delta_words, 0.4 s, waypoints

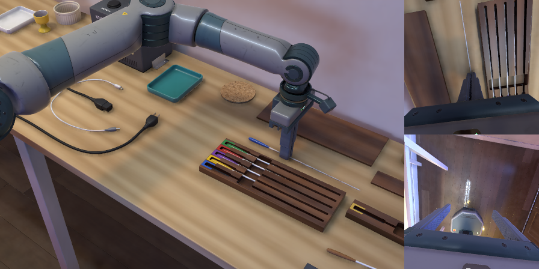R -90 617 138, 0 100 0, -60 0 -80, 128. L 198 846 865, 0 100 0, -59 0 -81, 2. Camera 859, -1 67 74, 100 1 0

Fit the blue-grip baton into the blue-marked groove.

R right 0 tipaway 0 L left 2 up 28 near 2 tipaway 0 close 2
